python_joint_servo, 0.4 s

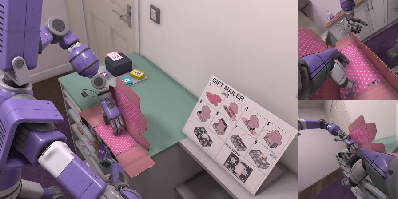R joints 87 75 -123 108 15 45 79, 256 -152 834, -38 80 -47, 79 54 29, 48, tips 15 15 125, 21 78 125, 4 78 125, -12 79 122. L joints 127 31 -140 105 -42 15 119, 421 52 817, -4 0 -100, -5 100 0, 64, tips 15 -10 124, 21 -91 126, 4 -87 124, -13 -92 121. Torso joints 423. Base. Camera -14 -875 1817, 45 63 -64, 82 -57 1
right.servo_j([1.523, 1.317, -2.152, 1.892, 0.267, 0.792, 1.383])
right.gripper.move(0.048)
right.move_thumb(0.015, 0.015, 0.125)
right.move_index(0.021, 0.078, 0.125)
right.move_middle(0.004, 0.078, 0.125)
right.move_ring(-0.012, 0.079, 0.122)
left.servo_j([2.223, 0.545, -2.440, 1.829, -0.726, 0.266, 2.069])
left.gripper.move(0.064)
left.move_thumb(0.015, -0.010, 0.124)
left.move_index(0.021, -0.091, 0.126)
left.move_middle(0.004, -0.087, 0.124)
left.move_ring(-0.013, -0.092, 0.121)
torso.move(0.423)
base.move(0.000, 0.000, 0.000)

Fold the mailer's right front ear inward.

right.servo_j([1.537, 1.295, -2.153, 1.836, 0.243, 0.839, 1.447])
right.move_thumb(0.015, 0.016, 0.124)
right.move_middle(0.004, 0.079, 0.125)
left.servo_j([2.174, 0.559, -2.423, 1.803, -0.729, 0.274, 2.041])
left.gripper.move(0.073)
left.move_thumb(0.015, -0.003, 0.125)
left.move_index(0.021, -0.090, 0.126)
left.move_middle(0.004, -0.091, 0.125)
